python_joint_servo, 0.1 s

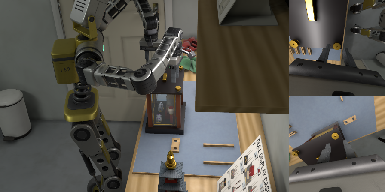R joints 98 44 -79 103 -80 105 -95, 429 -181 322, 0 0 -100, -41 -91 0, 39. L joints 128 21 -113 113 121 -71 147, 348 42 296, 0 0 -100, -93 37 0, 40. Torso joints 466. Base. Camera 217 -1663 1186, 4 84 -54, 99 -8 -6
right.servo_j([1.712, 0.763, -1.384, 1.790, -1.402, 1.824, -1.661])
right.gripper.move(0.039)
left.servo_j([2.234, 0.362, -1.978, 1.967, 2.113, -1.235, 2.571])
left.gripper.move(0.040)
torso.move(0.466)
base.move(0.000, 0.000, 0.000)

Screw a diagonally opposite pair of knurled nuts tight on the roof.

right.servo_j([1.696, 0.760, -1.377, 1.783, -1.417, 1.824, -1.834])
